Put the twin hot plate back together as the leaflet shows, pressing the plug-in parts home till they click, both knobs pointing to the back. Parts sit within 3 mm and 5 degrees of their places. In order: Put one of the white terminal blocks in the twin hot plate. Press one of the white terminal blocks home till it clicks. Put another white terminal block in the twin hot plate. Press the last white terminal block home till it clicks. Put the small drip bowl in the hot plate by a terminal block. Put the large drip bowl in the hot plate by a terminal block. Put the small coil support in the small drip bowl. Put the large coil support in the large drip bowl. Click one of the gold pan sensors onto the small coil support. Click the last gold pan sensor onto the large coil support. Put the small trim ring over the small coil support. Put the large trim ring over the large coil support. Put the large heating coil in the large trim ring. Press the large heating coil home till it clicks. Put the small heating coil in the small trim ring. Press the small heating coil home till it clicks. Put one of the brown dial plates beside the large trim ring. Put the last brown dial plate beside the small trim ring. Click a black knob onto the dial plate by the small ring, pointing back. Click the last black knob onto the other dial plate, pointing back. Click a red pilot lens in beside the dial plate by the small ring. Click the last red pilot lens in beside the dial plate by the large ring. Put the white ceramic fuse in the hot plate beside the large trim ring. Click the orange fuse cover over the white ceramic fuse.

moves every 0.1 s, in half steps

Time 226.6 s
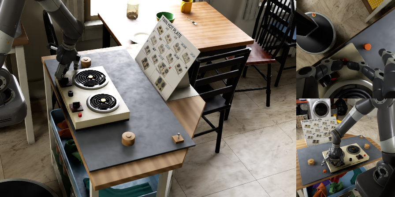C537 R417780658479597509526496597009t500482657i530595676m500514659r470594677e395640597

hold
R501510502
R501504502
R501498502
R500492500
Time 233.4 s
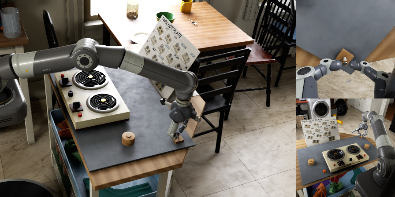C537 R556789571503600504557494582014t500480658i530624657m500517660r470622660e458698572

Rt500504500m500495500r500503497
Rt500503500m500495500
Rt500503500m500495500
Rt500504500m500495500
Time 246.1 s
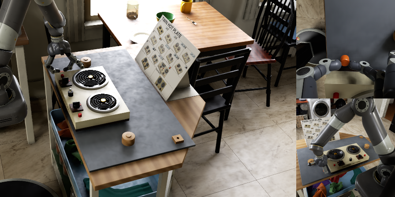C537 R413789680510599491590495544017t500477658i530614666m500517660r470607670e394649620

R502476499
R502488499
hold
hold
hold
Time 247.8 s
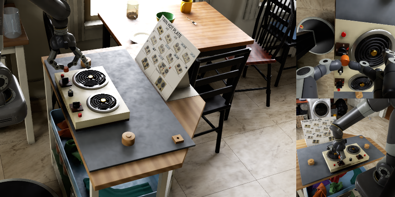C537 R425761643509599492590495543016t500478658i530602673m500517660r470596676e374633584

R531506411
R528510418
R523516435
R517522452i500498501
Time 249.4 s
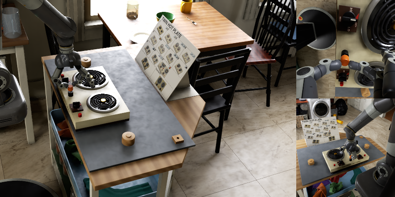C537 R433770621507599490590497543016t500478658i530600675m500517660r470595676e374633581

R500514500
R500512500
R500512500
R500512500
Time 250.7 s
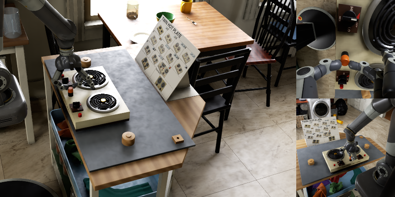C537 R433773621507599490590498543016t500478659i530600675m500517661r470595676e376633582

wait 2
Rt500507496m500489494
Rt500500499m500500499
Rt500498500m500502500
Rt500497500m500503500
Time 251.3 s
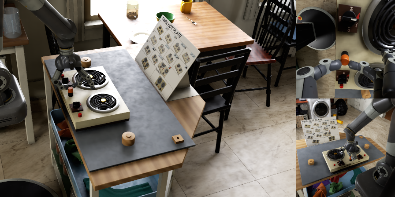C537 R433772621508599490590497543016t500478658i530600675m500517661r470595676e376633582

Rt500496500m500505500
Rt500496500i500510494m500506500r500512494
Ri500515491r500520489
Ri500519487
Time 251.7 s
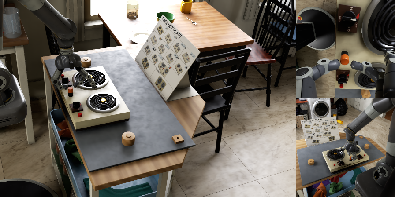C537 R433772621508599490590497543026t500474658i530609670m500523661r470605671e376633582

Rt500500499i500514489m500501499r500514490
Ri500509492r500512491
R498490501t500493500i500505496m500507500
R498472504501500502500t500488504i500505496m500516507r500505496
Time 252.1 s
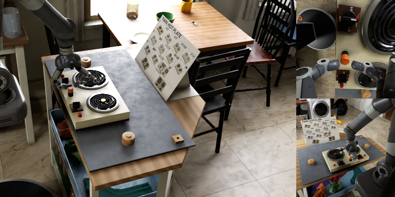C537 R433771621507599490590497543030t500472658i530620662m500525660r470623659e375633581

R498448507505500504500t500484513i500505496m500521517r500502498
R496428508506500505500t500474517m500519514
R496416511506500505500m500516509
R496414511508500507500i500501499
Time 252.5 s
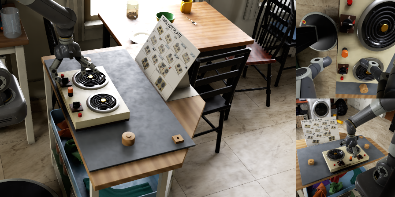C537 R432756623505600495590498543079t500447674i530624658m500550677r470624657e365632575

R497422510506500508500
R499436508505500506500
R498452507504500505500m500501500
R498466504
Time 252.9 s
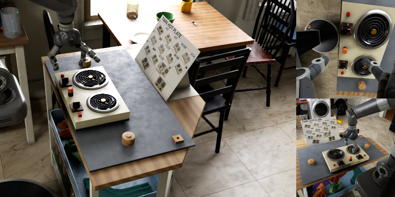C537 R431742625501600500590499543089t500442676i530625657m500555678r470625657e359632570

R500480503500500503500
hold
hold
hold
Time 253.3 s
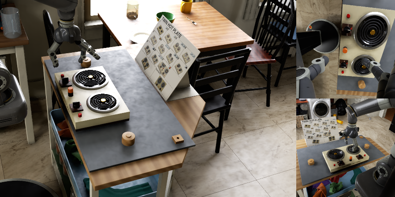C537 R431739626500600499590500543089t500442676i530625657m500555678r470625657e359632570

hold
hold
hold
hold
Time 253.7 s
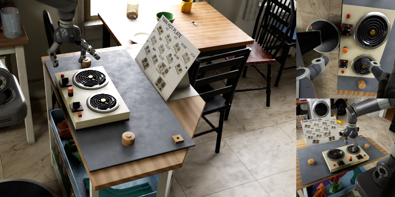C537 R431739626500600499590500543089t500442676i530625657m500555678r470625657e359632570

hold
hold
hold
hold
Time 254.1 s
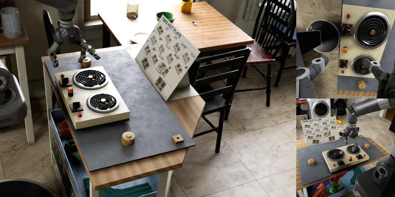C537 R431739626500600499590500543089t500442676i530625657m500555678r470625657e359632570

done
